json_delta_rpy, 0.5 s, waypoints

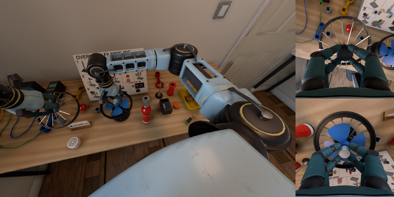R 461 -43 947, 1 0 -100, 57 82 0, 16, tips 19 -16 131, 19 16 131, -19 16 131, -19 -16 131. L 497 197 1038, 37 -3 -93, -9 -100 0, 13, tips 20 14 129, 19 -15 130, -19 -16 130, -19 16 130. Base. Head -31 54. Camera 116 -37 1386, 49 -30 -81, -52 -85 0

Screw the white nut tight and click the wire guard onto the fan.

{"right": {"position": {"x": 0.6, "y": -0.1, "z": 0.5}, "rotation": {"roll": 0.0, "pitch": 0.0, "yaw": -0.1}, "grip": 0.00, "thumb": {"thumb_x": 0.0, "thumb_y": 8.4, "thumb_z": 0.1}, "index": {"index_x": 0.0, "index_y": -9.6, "index_z": 0.1}, "middle": {"middle_x": 0.0, "middle_y": -7.4, "middle_z": 0.0}, "ring": {"ring_x": 0.0, "ring_y": 8.0, "ring_z": 0.1}}, "left": {"position": {"x": -0.2, "y": 0.0, "z": 0.3}, "grip": 0.00, "thumb": {"thumb_x": -2.0, "thumb_y": -21.4, "thumb_z": -10.5}, "index": {"index_x": 0.0, "index_y": 33.8, "index_z": -21.0}, "middle": {"middle_x": 0.0, "middle_y": 34.8, "middle_z": -21.9}, "ring": {"ring_x": 0.0, "ring_y": -34.9, "ring_z": -21.0}}, "base": {"forward": 0.0, "left": -0.2, "turn_left": 0.0}}
